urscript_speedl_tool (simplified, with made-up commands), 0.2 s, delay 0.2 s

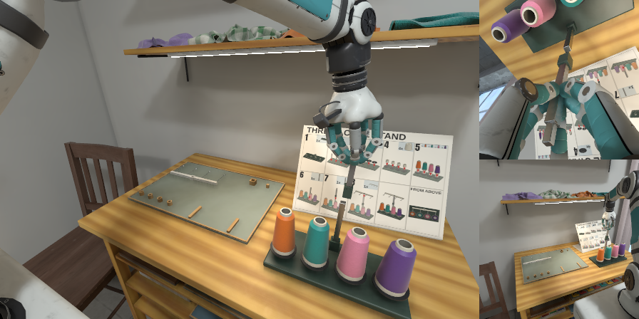R 244 205 441, 22 97 -1, 29 -6 95, 9, tips 0 -12 147, 11 -3 147, 8 10 146, -7 10 146, -12 -4 147. Base. Camera 490, -1 42 91, 100 3 0

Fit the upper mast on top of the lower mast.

speedl(in_tool([0.013, -0.015, 0.008, 0.04, -0.01, -0.01]), a=5)
rq_move(255)
set_thumb([0.000, 0.000, 0.000])
set_index([0.000, 0.000, 0.000])
set_middle([0.000, 0.000, 0.000])
set_ring([0.000, 0.000, 0.000])
set_little([0.000, 0.000, 0.000])
set_base([0.000, 0.000, 0.00])
